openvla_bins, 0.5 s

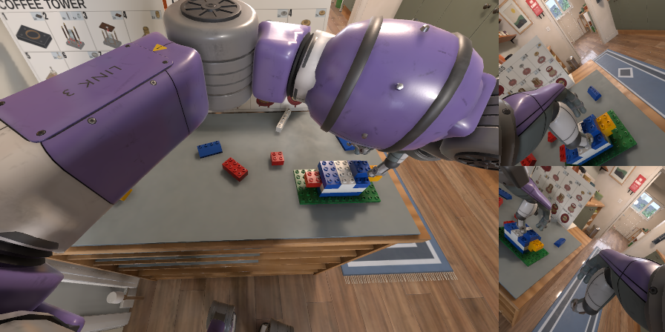R 465 15 323, 0 57 82, -23 -80 56, 40, tips 15 19 124, 23 74 125, 6 75 125, -10 40 66. L 245 -12 398, 0 57 82, 3 82 -57, 41, tips 15 -19 124, 23 -75 126, 7 -75 125, -10 -40 65. Base. Head 15 55. Camera 434, 0 -57 -82

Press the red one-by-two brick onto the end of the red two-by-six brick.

128 128 128 128 128 128 107 128 128 128 128 128 128 128 128 128 128 128 128 128 123 121 128 128 128 112 128 129 128 128 126 128 128 130 128 128 128 129 128 128 128 128 128
